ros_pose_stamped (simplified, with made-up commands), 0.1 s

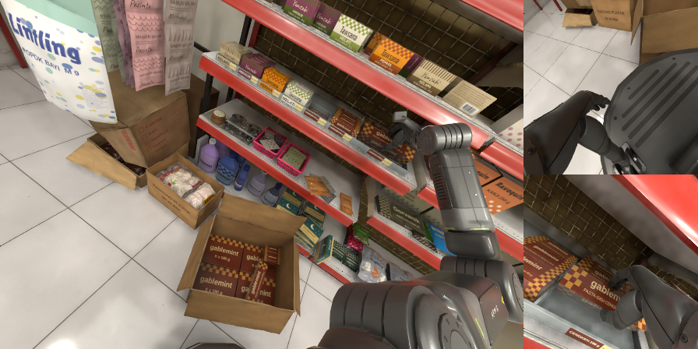R 272 -834 810, 18 -41 -89, 27 -86 44, 38, tips 14 21 124, 23 74 125, 6 74 125, -10 43 56, -22 42 51. L 170 131 305, -35 -13 -93, -91 28 31, 96, tips 15 12 123, 21 -106 124, 4 -106 125, -13 -107 122, -28 -104 102. Base. Head -48 29. Camera 287 -70 1047, 30 -65 -70, -66 -67 34
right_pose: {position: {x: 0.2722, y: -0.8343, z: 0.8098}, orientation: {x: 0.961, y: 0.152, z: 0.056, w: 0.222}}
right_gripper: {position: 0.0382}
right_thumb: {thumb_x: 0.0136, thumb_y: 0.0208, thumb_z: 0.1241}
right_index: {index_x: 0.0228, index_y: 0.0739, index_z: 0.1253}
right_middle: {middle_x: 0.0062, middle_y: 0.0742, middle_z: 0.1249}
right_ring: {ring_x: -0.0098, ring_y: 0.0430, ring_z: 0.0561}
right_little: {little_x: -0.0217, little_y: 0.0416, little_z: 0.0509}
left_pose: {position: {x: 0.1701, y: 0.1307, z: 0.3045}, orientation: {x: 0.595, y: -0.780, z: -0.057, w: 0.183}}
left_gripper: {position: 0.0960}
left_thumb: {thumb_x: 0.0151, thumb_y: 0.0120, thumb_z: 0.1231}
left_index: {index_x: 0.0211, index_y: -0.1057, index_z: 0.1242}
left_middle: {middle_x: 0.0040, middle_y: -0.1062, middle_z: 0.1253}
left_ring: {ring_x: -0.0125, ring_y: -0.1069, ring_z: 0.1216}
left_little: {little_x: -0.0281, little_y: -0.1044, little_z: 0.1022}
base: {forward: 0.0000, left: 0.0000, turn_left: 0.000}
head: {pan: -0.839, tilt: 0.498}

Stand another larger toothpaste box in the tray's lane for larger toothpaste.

right_pose: {position: {x: 0.2714, y: -0.8329, z: 0.8093}, orientation: {x: 0.962, y: 0.151, z: 0.059, w: 0.218}}
right_gripper: {position: 0.0314}
right_thumb: {thumb_x: 0.0136, thumb_y: 0.0198, thumb_z: 0.1241}
right_index: {index_x: 0.0228, index_y: 0.0749, index_z: 0.1253}
right_middle: {middle_x: 0.0052, middle_y: 0.0742, middle_z: 0.1249}
right_ring: {ring_x: -0.0100, ring_y: 0.0426, ring_z: 0.0560}
right_little: {little_x: -0.0210, little_y: 0.0408, little_z: 0.0513}
left_pose: {position: {x: 0.1699, y: 0.1308, z: 0.3046}, orientation: {x: 0.595, y: -0.780, z: -0.056, w: 0.183}}
base: {forward: 0.0001, left: 0.0001, turn_left: 0.000}
